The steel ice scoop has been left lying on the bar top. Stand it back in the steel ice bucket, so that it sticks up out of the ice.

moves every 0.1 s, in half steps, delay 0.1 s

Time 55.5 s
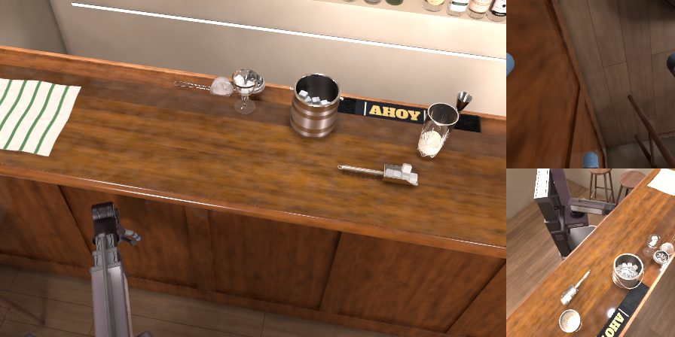C553 R388940485500600500418500443142t500418647i571541647m429541647e394878461

hold
R509500497500502498500t500506500i495497500m505497500
R523500494501502496500t500512500i490494500m510494500
R547500487500506490500i490494500m510494500
R568498480500508486500t500509499i491495499m509495499
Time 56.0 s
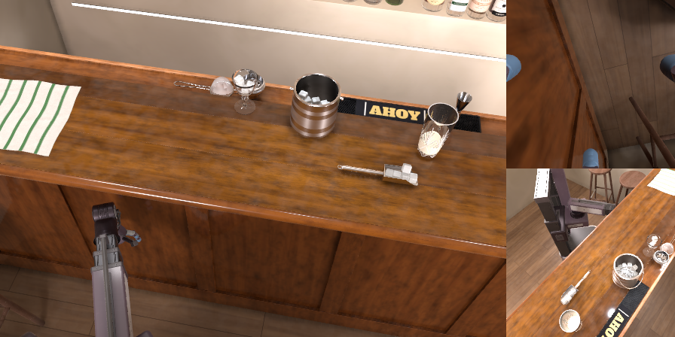C553 R390940485502600500417501444131t500427647i564537647m436537647e394878461

R591496474501512480500t500506500i491495500m509495500
R612494469502514474500t500506500i490495500m510495500
R625492467501516470500t500506500i490494500m510494500
R631488466499516469500t500507500i490494500m510494500
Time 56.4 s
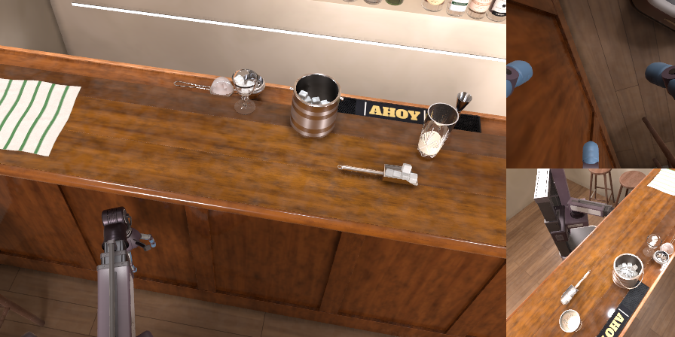C553 R405939481513599500414511450111t500434647i554531647m446531647e402878456

R631484468499516469500t500507500i490494500m510494500
R631482468499518469500t500508500i490494500m510494500
R628480470499518469500t500508500i490494500m510494500
R628478470499518469500t500509500i490494500m510494500
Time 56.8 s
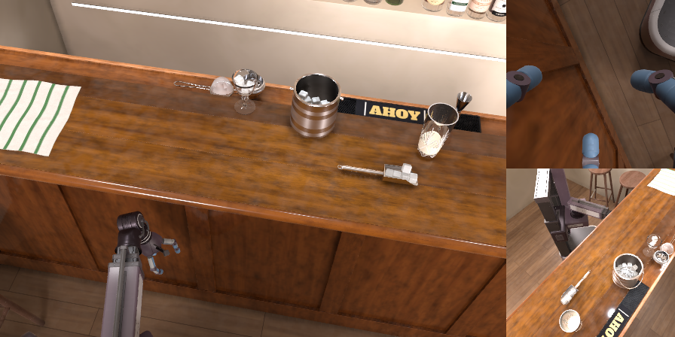C553 R430937475531595498413527459088t500443647i543525647m457525647e413878451

R628474470499516469500t500509500i489494500m511494500
R629472468499516469500t500509500i489494500m511494500
R627470466500516472500t500512500i489494500m511494500
R627470466500516472500t500512500i495497500m505497500
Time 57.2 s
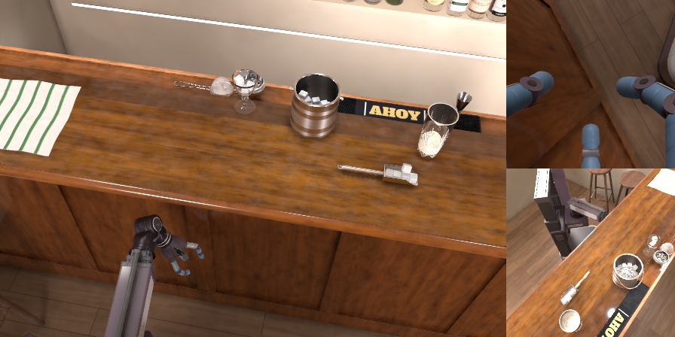C553 R455932469547588493415543468062t500454647i531518647m469518647e424878449

R625468465500516472500t500512500i495497500m505497500
R625466463500516472500t500512500i497498500m503498500
R624464461500516472500t500503499i495497498m505497498
R624462459500516472500t500510497i485491494m515491494
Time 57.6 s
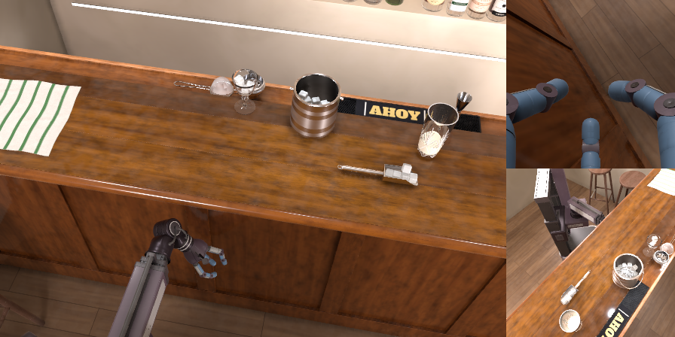C553 R482926461562577487422559479040t500470647i523514647m477514647e436878446

R622462457502514472500t500504500i499500500m501500500
R621460452502514472500t500507499i494497498m506497498
R620460448504512472500t500512496i490494495m510494495
R618460446504512472500t500499501i505503502m495503502
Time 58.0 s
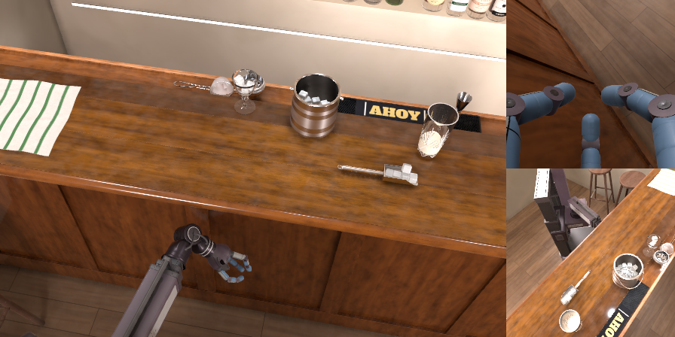C553 R505919452573565481432572486025t500476646i516510645m484510645e449878442

R616458444504510472500i508504503m492504503
R615456441504510472500t500493503
R613456437506510473500
R610456432506508473500
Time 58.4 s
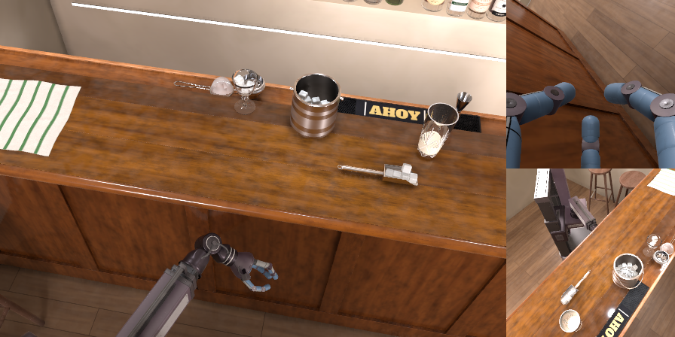C553 R528911442582553477444583493033t500475646i521512646m479512646e462878435

R606454430506508473500
R605454426507506471500
R597454426508504473500
R588458429508504475500
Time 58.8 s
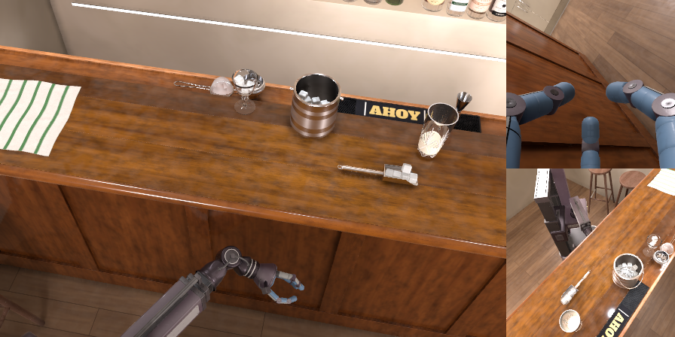C553 R548903428589539475459591500034t500475646i522512646m478512646e475878426

R573462437508502477500
R561466445507502481500
R546472453504500485500
R536478463504500488500
